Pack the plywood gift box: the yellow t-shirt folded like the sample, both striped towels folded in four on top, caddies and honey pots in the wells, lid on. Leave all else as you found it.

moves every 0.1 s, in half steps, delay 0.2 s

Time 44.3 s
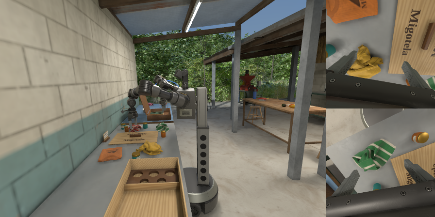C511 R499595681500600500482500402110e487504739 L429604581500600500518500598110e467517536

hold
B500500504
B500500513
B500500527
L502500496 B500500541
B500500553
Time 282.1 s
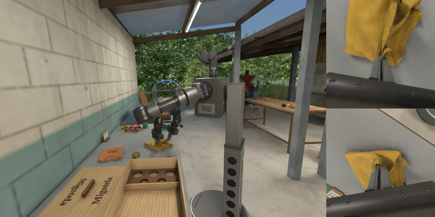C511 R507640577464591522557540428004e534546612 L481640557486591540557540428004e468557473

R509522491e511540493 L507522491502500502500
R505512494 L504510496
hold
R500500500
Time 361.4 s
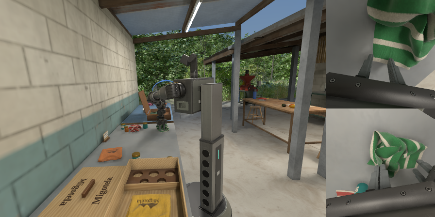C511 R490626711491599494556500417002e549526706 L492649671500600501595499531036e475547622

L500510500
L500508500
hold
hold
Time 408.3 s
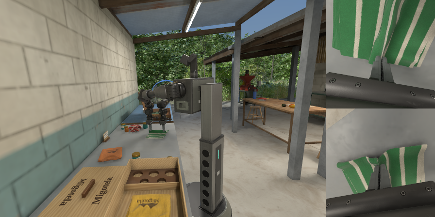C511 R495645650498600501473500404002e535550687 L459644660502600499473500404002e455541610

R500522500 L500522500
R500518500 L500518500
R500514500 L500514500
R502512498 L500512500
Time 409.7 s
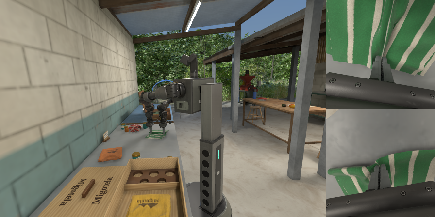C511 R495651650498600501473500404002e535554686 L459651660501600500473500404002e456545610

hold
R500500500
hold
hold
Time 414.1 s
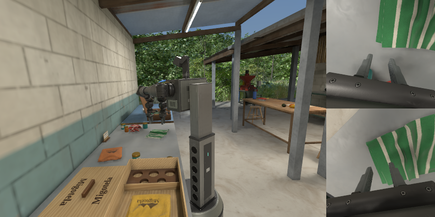C511 R494631681496600500459499409040e541538713 L459632697505600496458498409040e446530642

hold
hold
hold
hold
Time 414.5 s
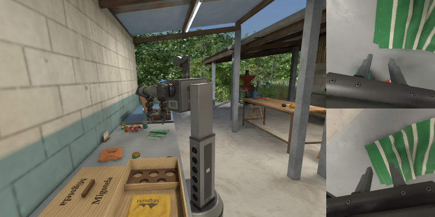C511 R497629676495600503459500409040e541538712 L461628692504600498458500409040e446531642

hold
hold
hold
R508506503500498500500 L508506499500498500500
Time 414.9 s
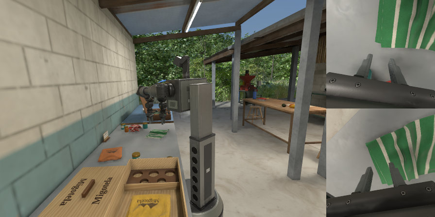C511 R495631679496600501459499409040e541539713 L459631695505600497459499409040e447531642

R509522511500496498500 L508522501500496500503
R517534514500494498500 L516536500500492502500
R525538512500492498497 L525538494502490502500
R533542511500490498500 L533542493502490502500
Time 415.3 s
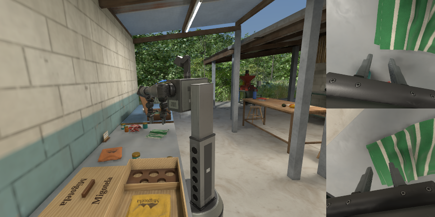C511 R497633679496600502461500408040e542541713 L461633694504600497460499408042e447533642

R531544513500490500500 L531542493502490502500
R527546515498492500500 L529546495502490502500
R523546514498492498500 L520546496502492502500
R513542507 L514542497502496502500
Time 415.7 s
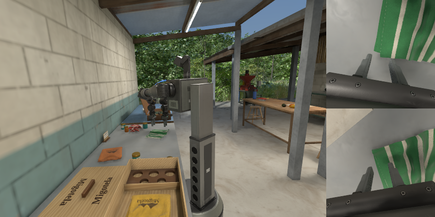C511 R502641681497600501466500406037e547546716 L466641692503600499467500406043e450540643

R506536501500498496500 L506536499
R502528498 L502526498502500502500
R500520498 L500520498
L498510500500500502500
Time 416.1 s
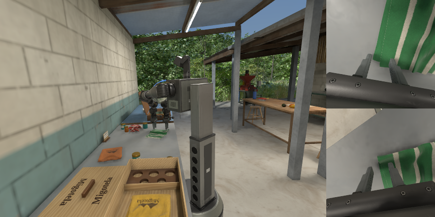C511 R505649683499600501469500405037e547551715 L469649692502600500469500405043e452546643

hold
hold
hold
R500500500
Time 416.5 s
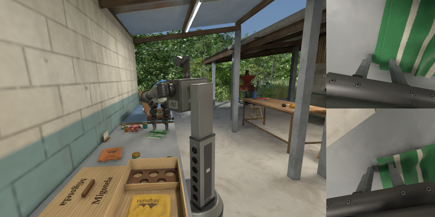C511 R505651683499600501469500405037e547552714 L469651692501600500469500405043e453547644

L500502500
hold
hold
L500502500
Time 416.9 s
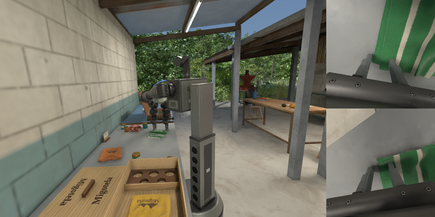C511 R505651683499600501469500405037e547552714 L469651692501600500469500405043e453547644

hold
L502504500
L504502504
L505502509
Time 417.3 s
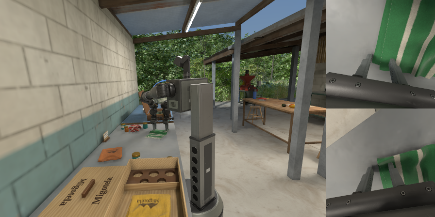C511 R505651683499600501469500405037e548552714 L469651692501600500469500405043e453547644

L505502511
L507502509
L505502509
L505502509
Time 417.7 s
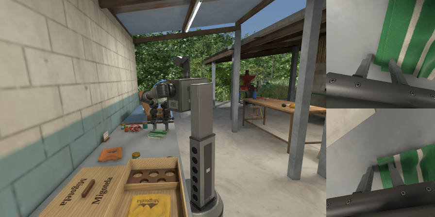C511 R505651683499600501469500405037e548552714 L470652693501600499469500405043e456548645

L505504509
L505502509
L505502509
L505502509
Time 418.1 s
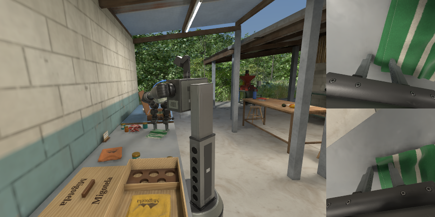C511 R505651683499600501469500405037e547552714 L471652695501600499469500405043e458548646

hold
hold
hold
L500496500
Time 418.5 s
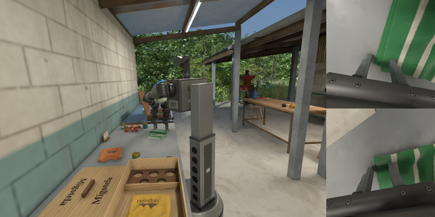C511 R505651683499600501469500405037e547552714 L471652696501600499469500405043e459549646

L500490500
L496488496502498500500
L497490490
L495496485
L496500484
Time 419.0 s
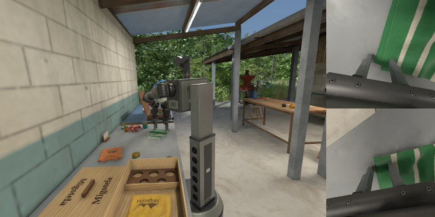C511 R505651683499600501469500405037e548552714 L471650696500600500470500405043e457547646

L495506489
L497510494
L500510498
hold
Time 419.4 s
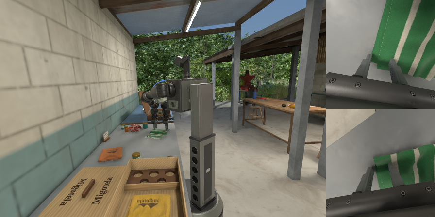C511 R505651683499600501469500405037e548552714 L470651693501600500470500405043e454547644

hold
hold
hold
L500502500
L500504500
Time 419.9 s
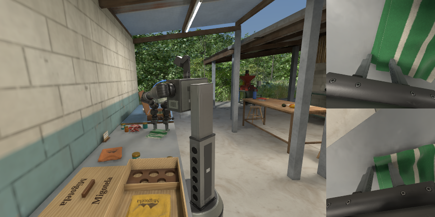C511 R505651683499600501469500405037e548552714 L470652693501600500470500405043e455548644

L500506498
L500506498500500500496
L500506502
L502504504500500498491
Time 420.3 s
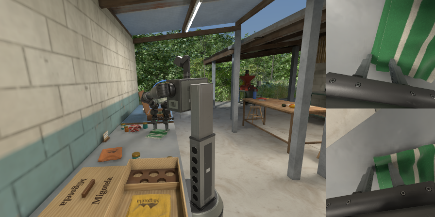C511 R505651683499600501469500405037e547552714 L470652693500600500470500405043e455548644

L503504506
L503506508502502500495
L503504508
L503504508500500500500
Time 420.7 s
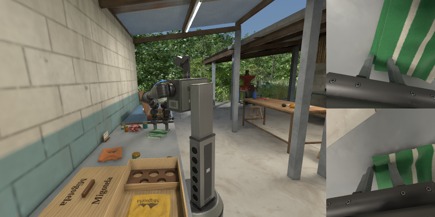C511 R505651683499600501469500405037e547552714 L471652694501600500470500405029e456548645

hold
hold
hold
L500498502502502498500
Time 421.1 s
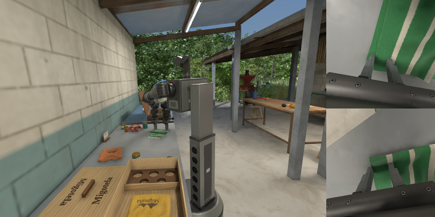C511 R505651683499600501469500405037e547552714 L471652695500600499470500405029e458549646

L502492502502502498509
L501490506500500498500
L503492510498500500511
L503502510
L503510506498500502500
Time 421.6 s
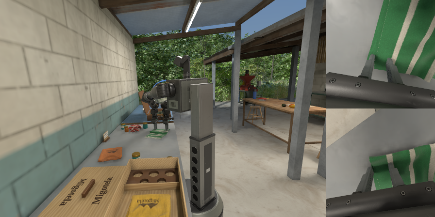C511 R505651683499600501469500405037e548552714 L471651695501600500469500405032e457548645

hold
hold
hold
hold
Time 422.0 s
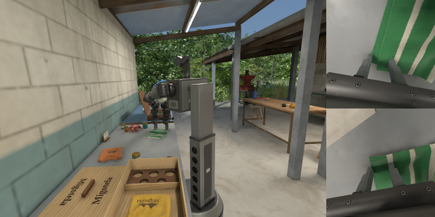C511 R505651683499600501469500405037e548552714 L472652697501600498469499405040e461549647

hold
hold
L500502502
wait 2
L500500500
hold
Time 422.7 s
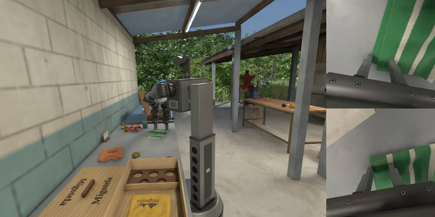C511 R505651683499600501469500405037e547552714 L471652697500600498469499405040e461549647

hold
L500502500
hold
L500504500
hold
L500504500
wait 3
L500506500
L500506500498500500500
L500504500496500500500
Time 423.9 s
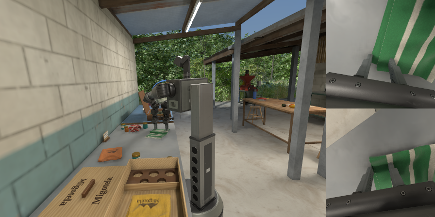C511 R505651683499600501469500405037e548552714 L471652697500600498469498405040e461549647

L500504500496500502500
hold
L500506498
L500506500498500500500
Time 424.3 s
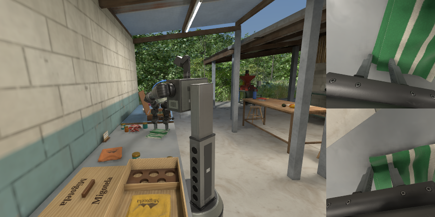C511 R505651683499600501469500405037e547552714 L471652697500600496470496405040e464550648

hold
hold
hold
L500506498
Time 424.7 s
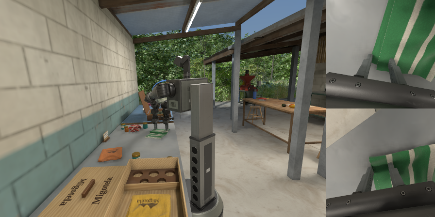C511 R505651683499600501469500405037e547552714 L471652697500600496470496405039e464550648

hold
L500506498500500500496
L500506500
L502506502498500500490
L502506504
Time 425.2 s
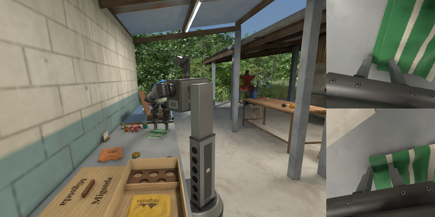C511 R505651683499600501469500405037e548552714 L471652697500600496470496405040e464550648

L503506506498502500490
hold
L502506504500500500490
hold
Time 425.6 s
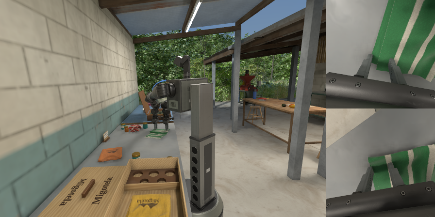C511 R505651683499600501469500405037e547552714 L472652698500600496469496405036e466550649

L502506500
hold
hold
R502492504 L502498500
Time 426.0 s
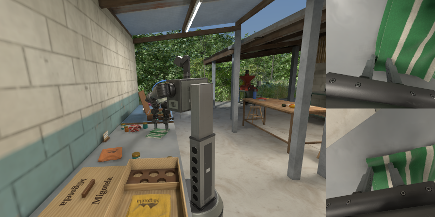C511 R505651683499600501469501405037e547552714 L472652699500600496469496405026e467550649

R503484508498500500500e503482508 L502490502500500500506
R505484515 L502488504
R506492519496500500500 L503492508502500500511
R508500521496498500500 L503498508
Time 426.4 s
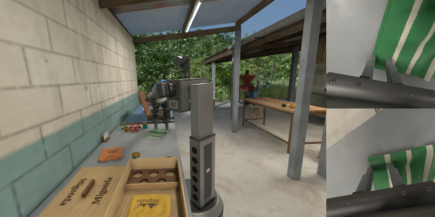C511 R505648684499600500469500405037e548550716 L472651699500600496469496405032e466549649

R506504521 L503502510
R505514515498500502500 L501508506
R501520506 L502512504
R502516500 L500510500
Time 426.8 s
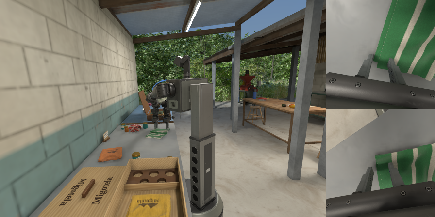C511 R506649688499600498470498405037e551550718 L473651701500600497469497405037e468550650

hold
R500502500
hold
hold
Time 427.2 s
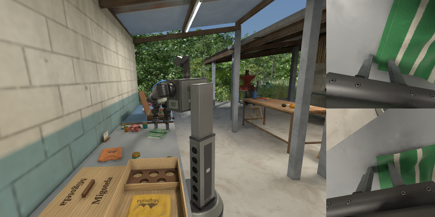C511 R506651688498600498469497405037e552551718 L473652701500600497469497405037e470551650

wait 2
R500502498 L500504500
R500506498
R500508500 L500506500
R498506500500500500493 L500506498500500498494
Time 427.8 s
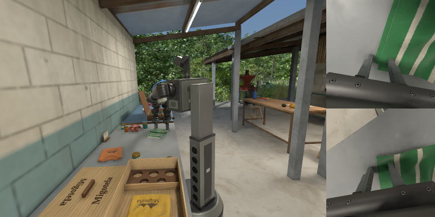C511 R506652688498600498469497405037e552552718 L473652701499600497469497405037e470551650

R498506496 L498506496
R497506494500500498488 L499506494500500498488
R497506494 L497506492
R497506494500500500494 L497506494502500500493
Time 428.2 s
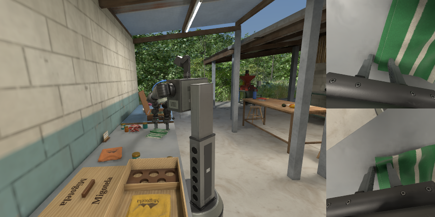C511 R506652687498600498469497405025e551552717 L472652700500600496469497405026e469551650

R499506492500500500500 L497506492
R499506492500500500493 L497508492500500500494
R499506492 L497506492
R499508492500500500495 L497506492500500498494
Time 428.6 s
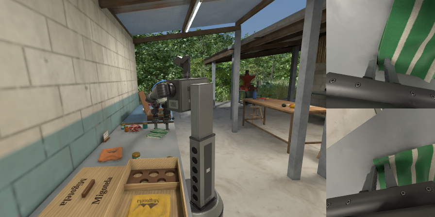C511 R506652686498600498470497405014e550552716 L472652699500600497469497405014e466550649

R499506492 L495508489
R499508492 L495506491500500500495
R499508492498500498495 L495506489
R501506492
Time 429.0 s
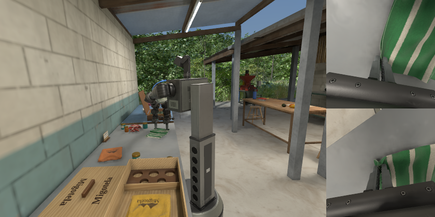C511 R505652685498600498469498405007e550553716 L472652698500600498469498405003e463550648

R500506496 L497508494
hold
hold
R500494498502502500500 L498496496500502498500
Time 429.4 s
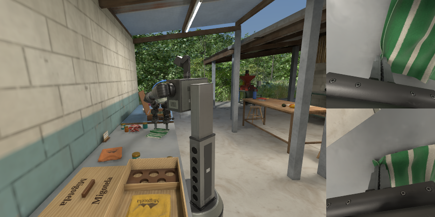C511 R505652684498600498469497405002e549553716 L472652697500600498469498405003e462550648

R500480498504504500500 L496482496500504498500
R500462498504506500500 L497462494502504498500
R498446496504504500500 L497444492502504496500
R499440492 L497438486
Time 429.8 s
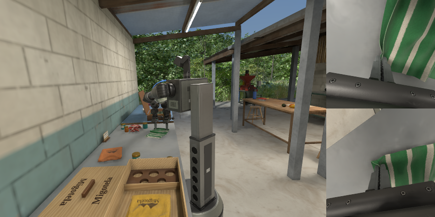C511 R505649684498600499467499405002e549551716 L471649696501600498467498405003e459547647

R497438488502498502500 L494438483500498496500
R495440487502496502500 L494440479498496498500
R495442487502496502500e490452503 L494442481498494498500
R495440487502496502500e484442498 L494440481498496498500
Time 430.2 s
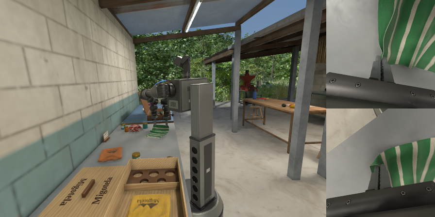C511 R504637682497600501468500405002e548544717 L470637693503600499468500405003e450538643

R497442486502494502500e482430496 L494442479498496498500
R497448488 L496448482498496498500
R497458490500496500500 L496458484498496498500
R497468492 L497468490
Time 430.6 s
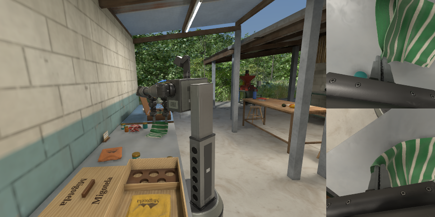C511 R504626679495600502471501404002e545532717 L469626690504600498470500404003e444531640

R498478496 L497478494500498498500
R500488498 L500490496
hold
L500498500
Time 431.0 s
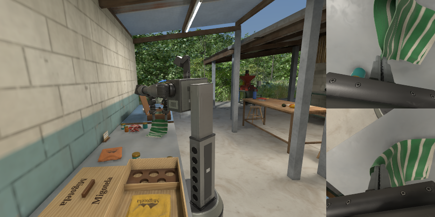C511 R503621678495600502472500404002e545528717 L468621688505600498472500404003e441528638

hold
hold
hold
hold
R500486500500494500500 L501486494500494500500
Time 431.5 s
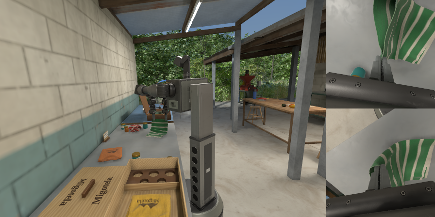C511 R503621678495600502472500404002e545528717 L468621688505600498472500404003e441528638

R500468500502488502500 L499470488502488500500
R500446502504480502500e500432498 L498446480502482498500e474458477
R502432502504476500500e501414494 L499432472504476498500e471438471
R502424502504472500500e507414495 L499422468504472498500e469434467
R504424502504472500500e514430497 L499424468504472498500e469440465
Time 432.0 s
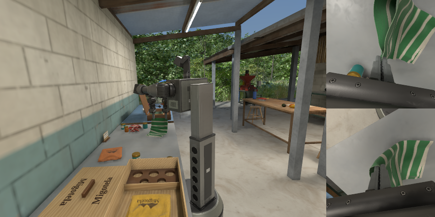C511 R503614679494600503481502402002e545518716 L468614686506600500480501402003e437520635

R503424506504472500500e516434498 L499424470502472498500e475436464
R501426508504472500500 L499426472502472498500e479436464
R499430510504470502500 L500430474504470498500e483446466
R499436512504468502500e523436494 L504436476504470498500e485456468
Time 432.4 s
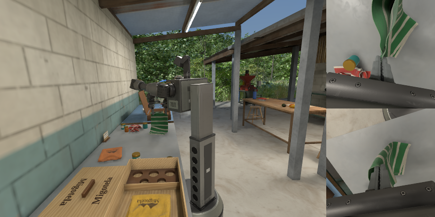C511 R504599679493600504499504400002e548505716 L468599679506600504499504400003e432508628

R496440518504466502500e527430491 L508440479504466500500e492452473
R496444522504464502500e527436491 L510444481504466500500e500446476
R496446524504464502500 L512446481506466501500e502450478
R496446524506464503500 L512446483506464501500e500456478
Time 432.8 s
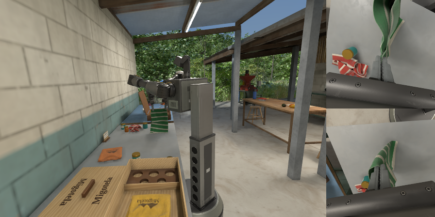C511 R503587682490599505521507402002e553492715 L469587675505600508521507402003e430499622

R496446524506466503500 L512448483504464500500
R494448522506466503500 L510448483504464500500
R494450522504466502500 L510450481504466500500e510452479
R494450522504464502500 L512450483506466501500e518442478
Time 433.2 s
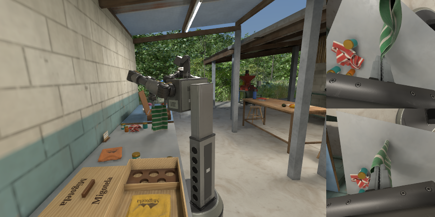C511 R503577686488599506541510409002e557486715 L471578672502599513540511409003e430492619

R492454521504464502500 L513454485504464500500e522446484
R488460521502464502500 L517460488502464502500
R484466521502464502500 L517466490502464502500
R482470520502466502500 L517470494502466502500e530462501
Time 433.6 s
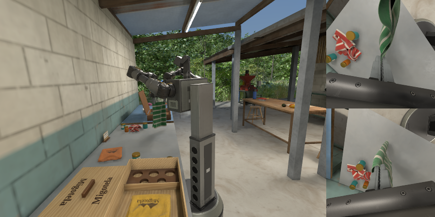C511 R501567691484599505563514424002e564480714 L473567668498599516563514423003e434481615

R482470518502464502500 L517470494502464500500e536454497
R482470518502464502500 L519470492500464502500e538454498
R484470517502464502500 L519468490500464502500e532464501
R482472516502466502500 L519470492502466502500e530472503
